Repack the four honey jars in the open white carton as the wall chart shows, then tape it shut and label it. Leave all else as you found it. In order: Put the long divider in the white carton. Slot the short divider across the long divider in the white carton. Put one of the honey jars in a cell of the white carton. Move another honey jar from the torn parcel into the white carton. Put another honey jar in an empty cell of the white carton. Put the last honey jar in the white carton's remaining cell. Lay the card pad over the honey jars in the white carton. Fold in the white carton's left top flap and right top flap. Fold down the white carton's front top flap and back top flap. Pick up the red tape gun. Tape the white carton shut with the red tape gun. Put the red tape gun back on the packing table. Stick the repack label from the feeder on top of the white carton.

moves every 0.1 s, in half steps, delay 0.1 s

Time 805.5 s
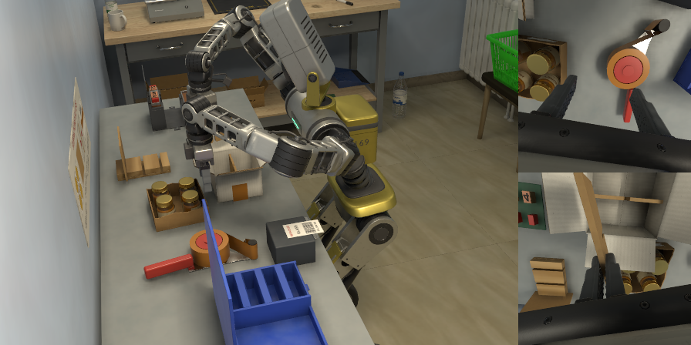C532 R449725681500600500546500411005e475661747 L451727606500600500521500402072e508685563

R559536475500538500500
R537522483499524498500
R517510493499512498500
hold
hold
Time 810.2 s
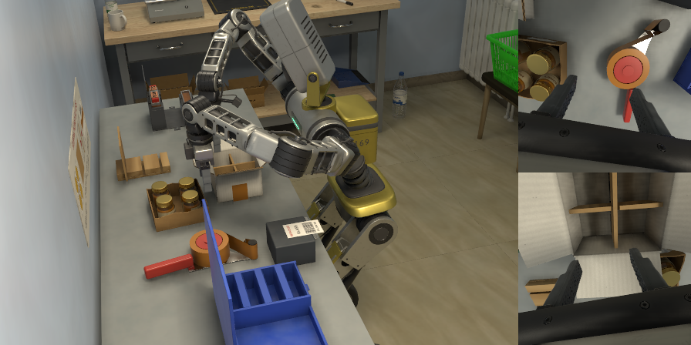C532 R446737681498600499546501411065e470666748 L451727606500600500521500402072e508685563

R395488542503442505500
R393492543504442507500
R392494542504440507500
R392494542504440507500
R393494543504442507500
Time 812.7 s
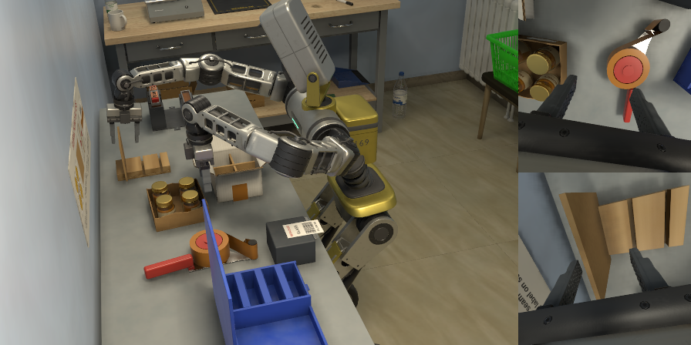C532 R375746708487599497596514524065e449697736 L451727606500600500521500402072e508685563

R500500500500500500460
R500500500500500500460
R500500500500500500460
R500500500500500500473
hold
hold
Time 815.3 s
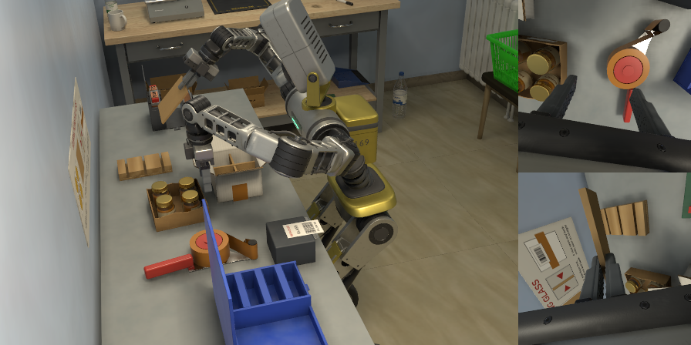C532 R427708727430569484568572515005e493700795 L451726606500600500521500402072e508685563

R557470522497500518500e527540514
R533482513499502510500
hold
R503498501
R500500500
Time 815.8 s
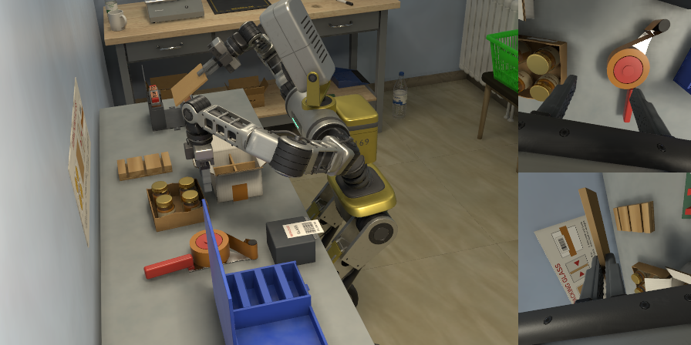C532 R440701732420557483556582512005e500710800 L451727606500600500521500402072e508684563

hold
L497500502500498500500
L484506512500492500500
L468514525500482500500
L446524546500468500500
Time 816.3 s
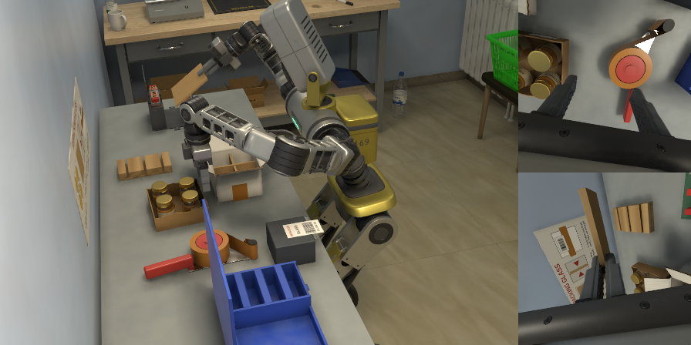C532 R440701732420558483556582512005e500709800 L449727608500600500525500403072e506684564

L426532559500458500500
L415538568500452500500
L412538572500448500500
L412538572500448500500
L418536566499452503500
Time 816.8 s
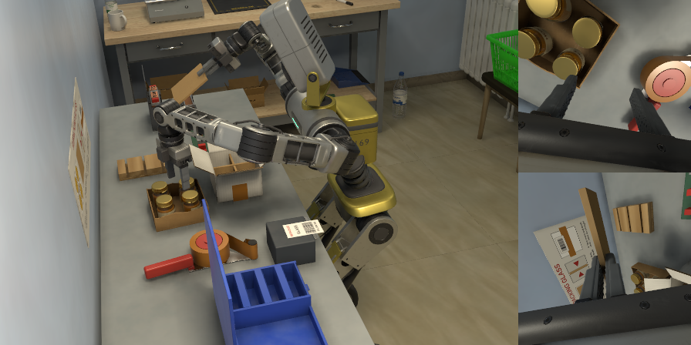C532 R440701732420558483556582512005e500709800 L428737625501600500563499423072e488685581

L437528551499464503500
L459516533501476502500
L480508517501488502500
hold
hold
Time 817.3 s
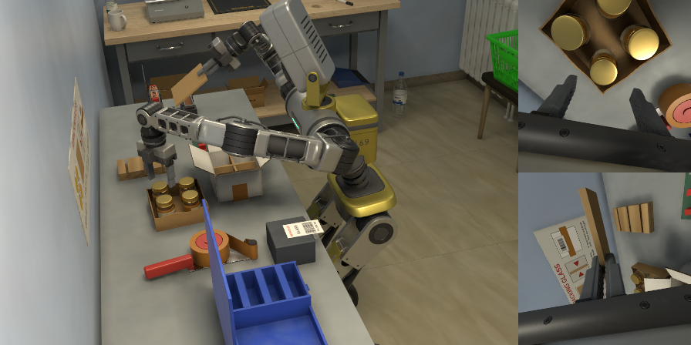C532 R440701732420558483556582512005e500709800 L415742635500600500580500441072e477690598

hold
hold
L499510498
L499524498
L499542498
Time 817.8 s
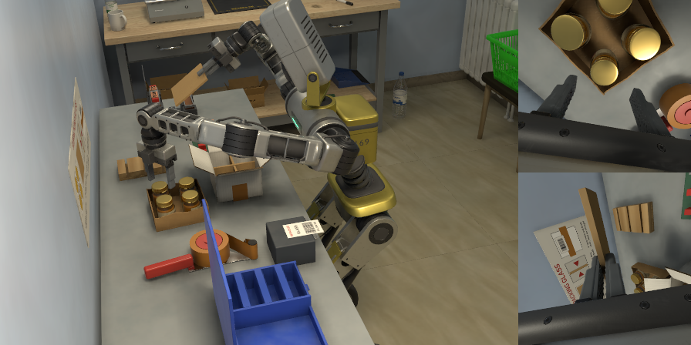C532 R440701732420558483556582512005e500709800 L415744635500600500580500440072e477690598

L499554498e495516496
L499556498
L500548500
L500534500
L500520500
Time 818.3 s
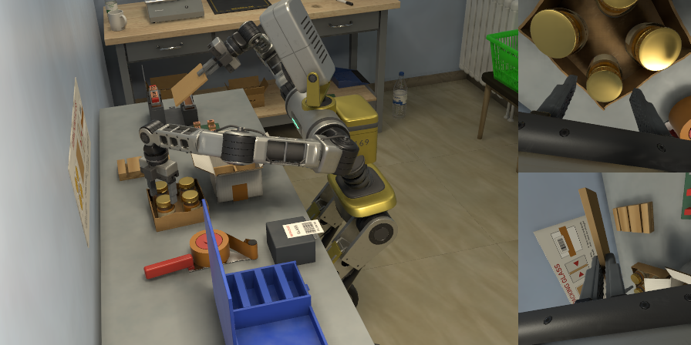C532 R440701732420558483556582512005e500710800 L415758635500600500580500440072e476696596

L500508500
L500504500
L500500500500500500469
L500500500
hold
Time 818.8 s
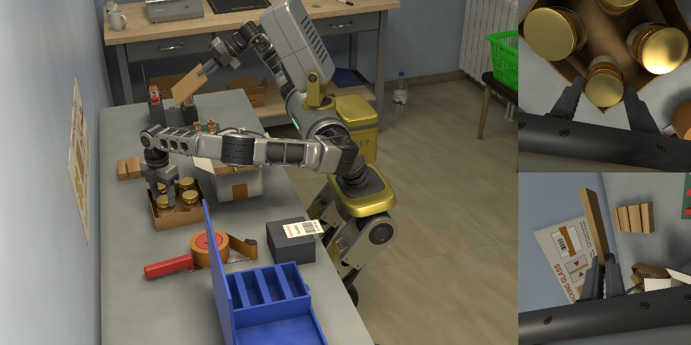C532 R440701732420558483556582512005e500710800 L415759635500600500580500440047e475696596

hold
hold
L500500500500500500492
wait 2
L500488500
L500470500
L500444500
L501422502
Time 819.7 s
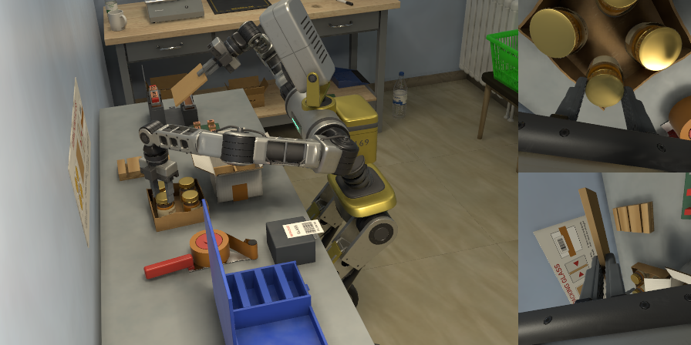C532 R440701732420558483556582512005e500710800 L415755635500600500580500440048e476695596

L508410507
L519406512
L532402523
L547400533e527444510
L558408540e531444510
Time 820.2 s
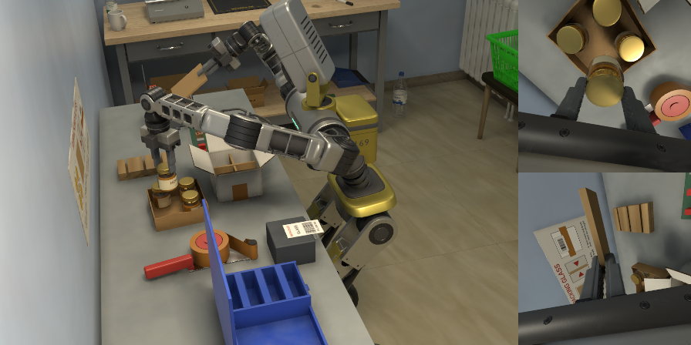C532 R440701732420558483556582512005e500710800 L420730639500600500580500440048e479685599

L565422543e529452506
L574448552e528460500
L584476557e528466496
L588506560
L584530557
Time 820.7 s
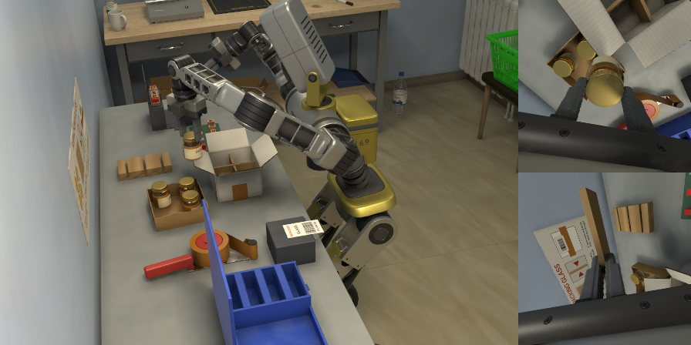C532 R440701732420558483556582512005e500710800 L443716654500600500580500440048e489671599

L577552553
L567564544
L549552532e499498505
L528532521
L513516511
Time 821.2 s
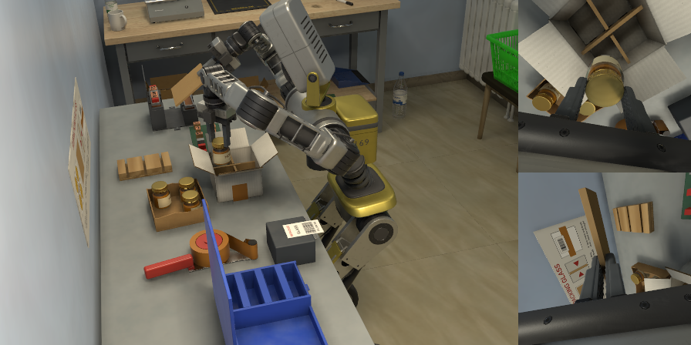C532 R440701732420558483556582512005e500709800 L459729664500600500580500441048e489670599

hold
hold
hold
L500512500
L500528500
L500542500
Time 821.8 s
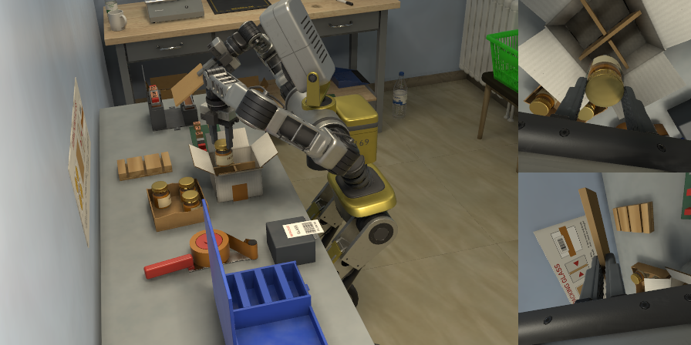C532 R440701732420558483556582512005e500709800 L460731665500600500580500441048e489671599

L500548500
L500552500
L500554500
L500554500e489514504
L500550500
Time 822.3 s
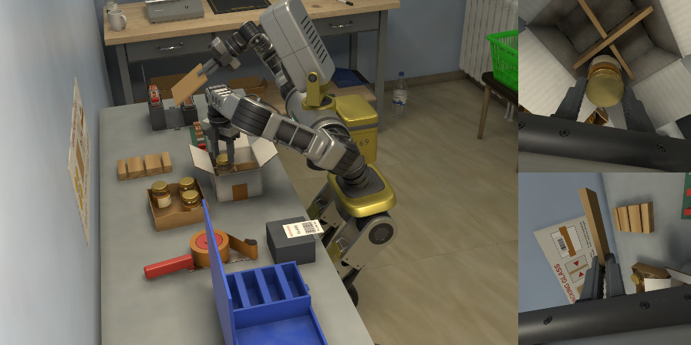C532 R440701732420558483556582512005e500709800 L460745665500600500580500440048e485676599

L500540500
L500530500
L502522499
L500516500
L500512500
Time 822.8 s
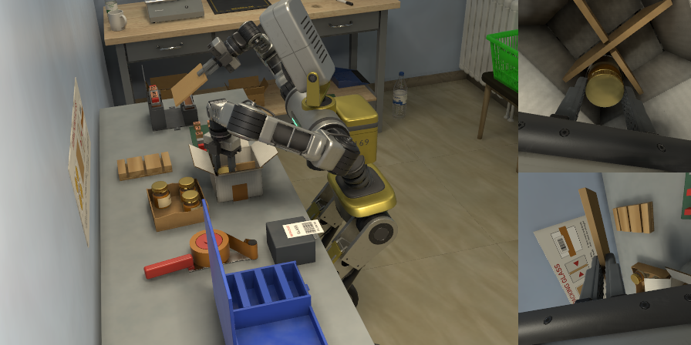C532 R440701732420558483556582512005e500709800 L460756665500600500580500440048e482679600

L500506500
hold
hold
L500500500500500500510
L500500500500500500505
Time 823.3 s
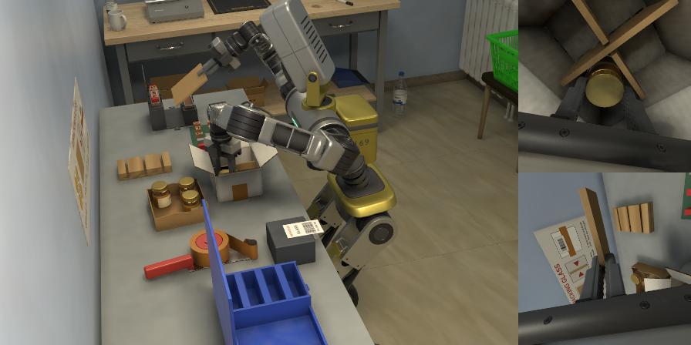C532 R440701732420558483556582512005e500709800 L460758665500600500580500440048e482680600

hold
hold
L500498500
L500488500
L500476500
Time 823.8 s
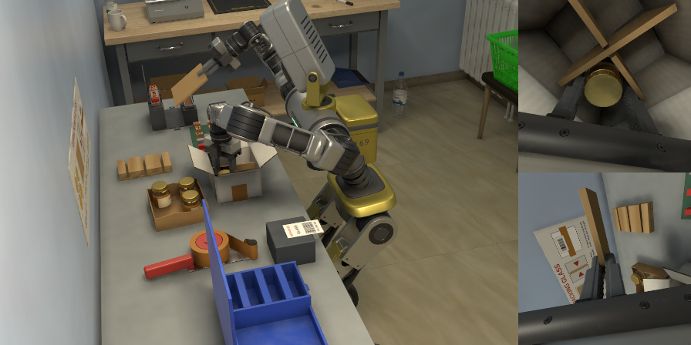C532 R440701732420558483556582512005e500709800 L460758665500600500580500440053e482680600

L500454500
L500434500500500500520
L492422498e521472497
L476422495e518474503
L447438489
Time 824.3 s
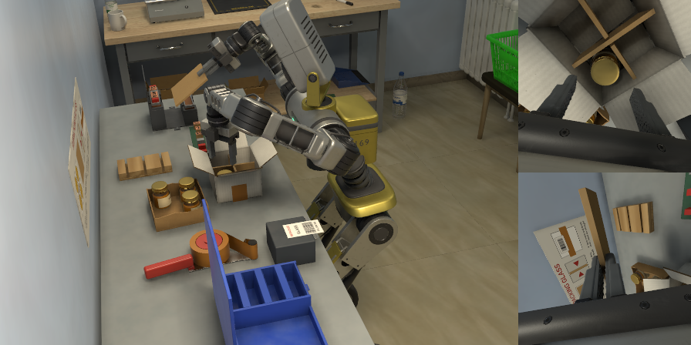C532 R440701732420558483556582512005e500710800 L458741665500600500580500440073e485675599

L418460483
L400478479
L393492479
L392504477
L394516476
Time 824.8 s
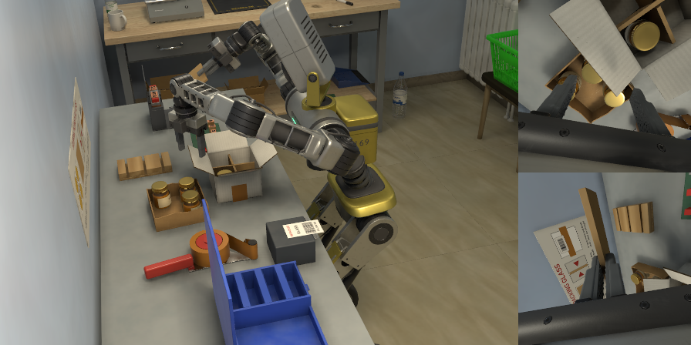C532 R440701732420558483556582512005e500709800 L434733660501600500580499440073e481679604

L399530478
L408542482
L432538486
L458526492
L479512496
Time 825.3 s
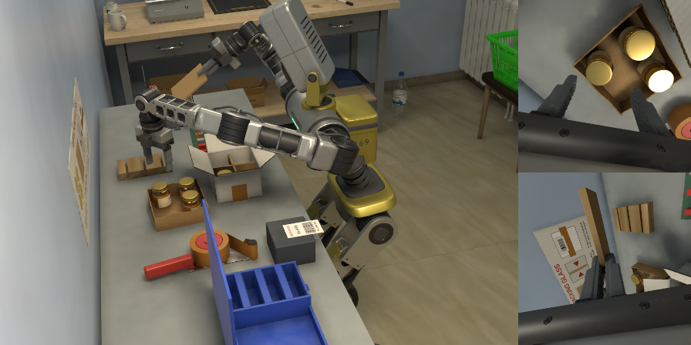C532 R440701732420558483556582512005e500709800 L410741655501600500580499440073e472694620

hold
L498502501
hold
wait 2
L500510500
L500524500
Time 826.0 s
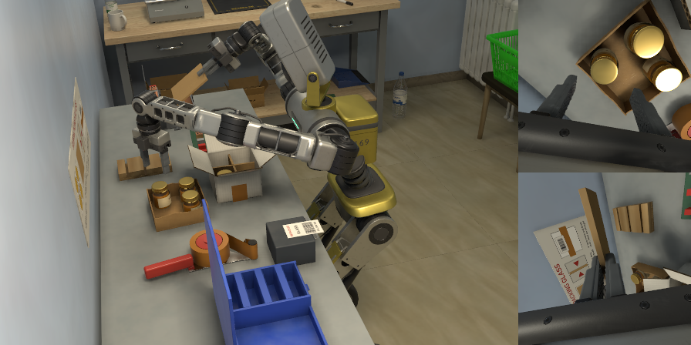C532 R440701732420558483556582512005e500709800 L409742655500600500580500440073e472695621

L499542498
L499554498
L500556500e497516490
L500548500
L500534500
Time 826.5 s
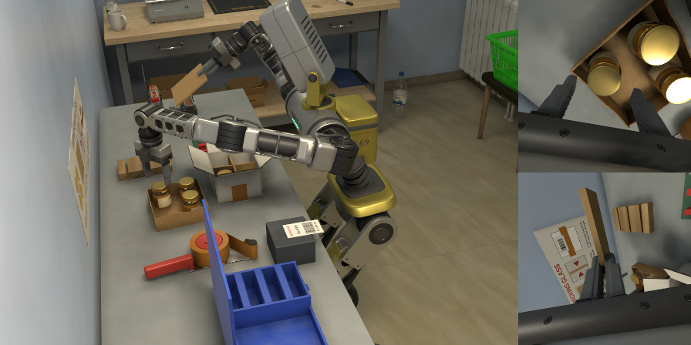C532 R440701732420558483556582512005e500710800 L409754654500600500580500441073e471698618

L500522500
hold
hold
L500500500500500500469
hold
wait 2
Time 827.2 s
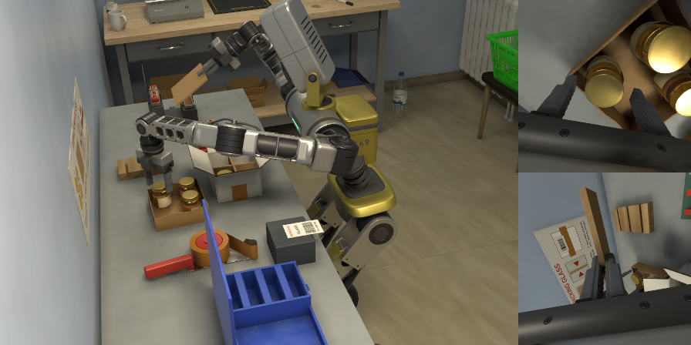C532 R440701732420558483556582512005e500710800 L409759655500600500580500440073e470700617

hold
hold
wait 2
L500486500500500500492
L500470500
L500444500
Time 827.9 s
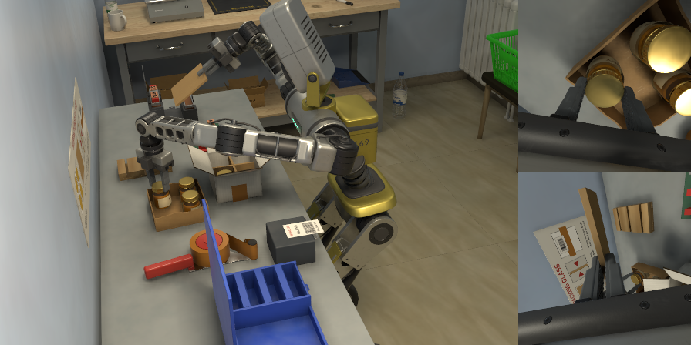C532 R440701732420558483556582512005e500710800 L409758655501600500580499440048e471700618

L501422502
L511410507
L526408513
L544408523
L560408532
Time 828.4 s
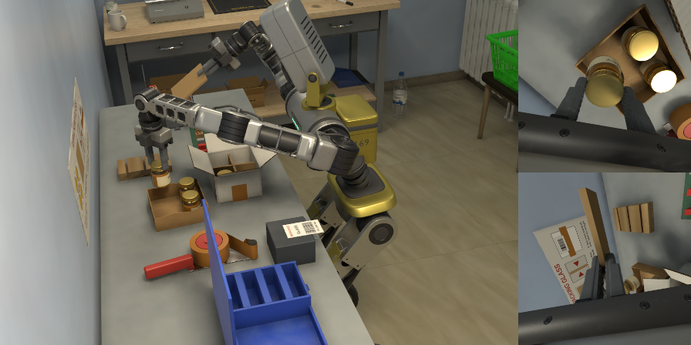C532 R440701732420558483556582512005e500710800 L411738656500600500580500440048e473691620

L572414537
L579426540e534440487
L583444544e535446489
L593464548500500500500e532456488
L599486551e529464486
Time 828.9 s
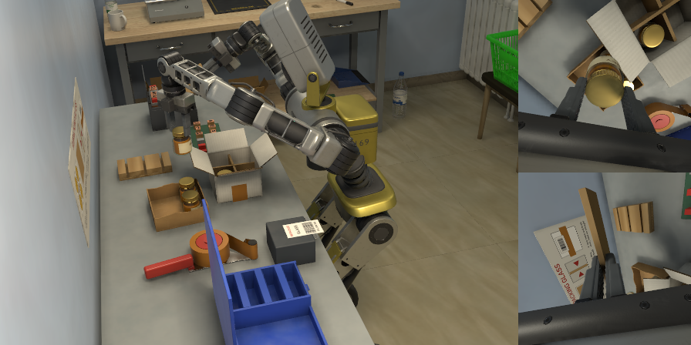C532 R440701732420558483556582512005e500709800 L431717667500600500580500440048e482675617

L601502555e524470490
L600522553e520476498
L596538550e515484503
L588552548e509490508
L578558543e505494516
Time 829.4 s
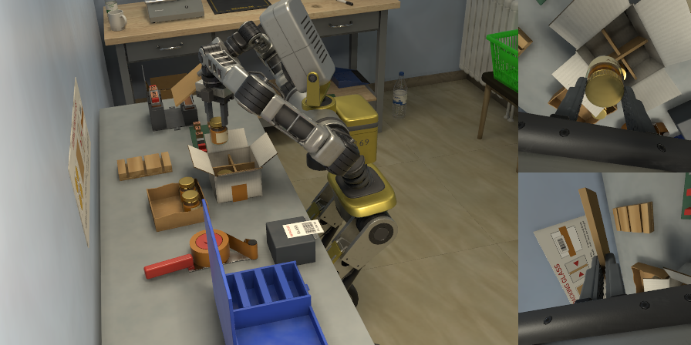C532 R440701732420558483556582512005e500710800 L459719681499600499580500440048e488667615

L558546531
L536526518
R500500500 L517512509
hold
L500498500
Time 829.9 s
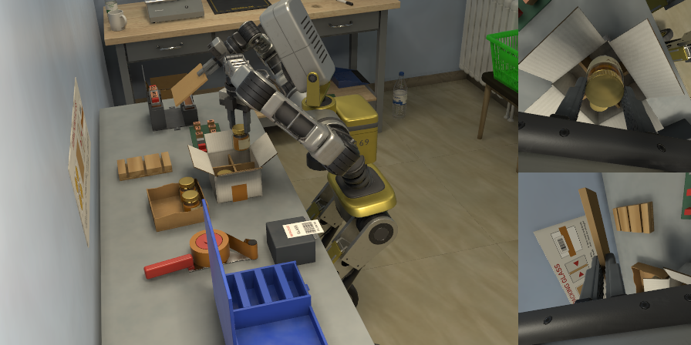C532 R440701732420558483556582512005e500710800 L473730688500600500580500440048e489666618

hold
L500500500
L496510498
L494524494500498500500
L495538496
L499550498
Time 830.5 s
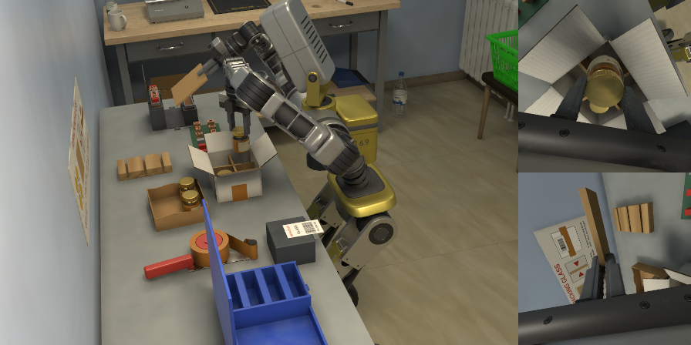C532 R440701732420558483556582512005e500710800 L472734687500600500581500441048e487668618

L500556500
L501554502e489512509
L500554500e490512510
L500552500e489514509
L500542500
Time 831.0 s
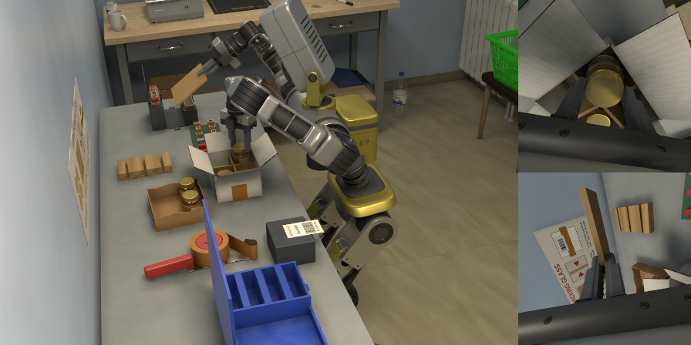C532 R440701732420558483556582512005e500710800 L472748687500600500581500441048e485671620

L500530500
L500522500
L502518499
L500512500
L500506500
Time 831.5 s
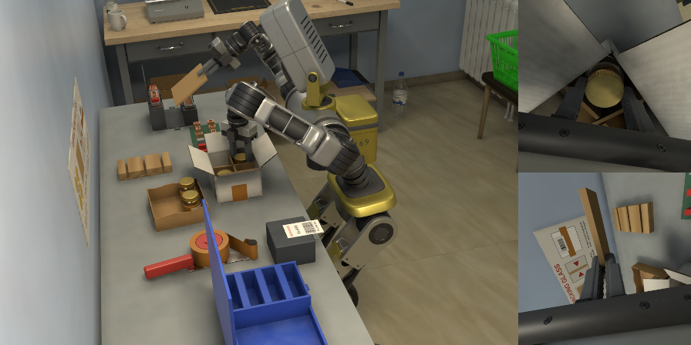C532 R440701732420558483556582512005e500710800 L472757687500600500581500441048e482675622

hold
hold
hold
L500500500500500500510
L500500500500500500505
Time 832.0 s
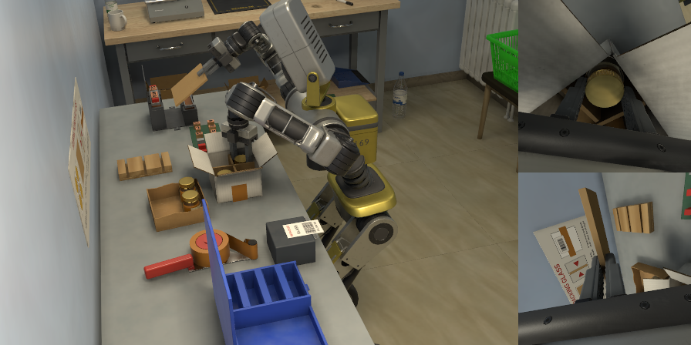C532 R440701732420558483556582512005e500710800 L472758687500600500581500441050e482675622

hold
hold
L500494500
L500484500
L500466500
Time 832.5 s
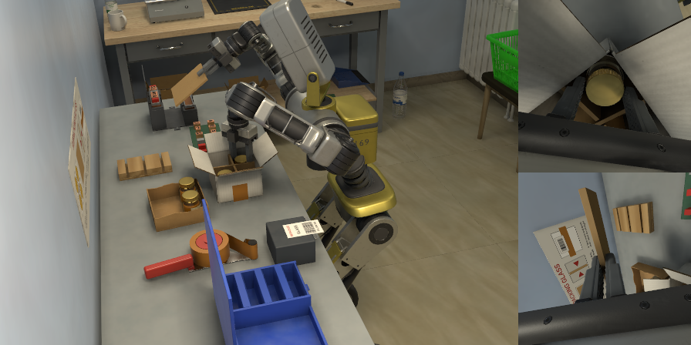C532 R440701732420558483556582512005e500710800 L472757687500600500581500441053e482675622

L500444500
L496430498
L492422491
L479430473500500500520e520480470
L461448449e513490455
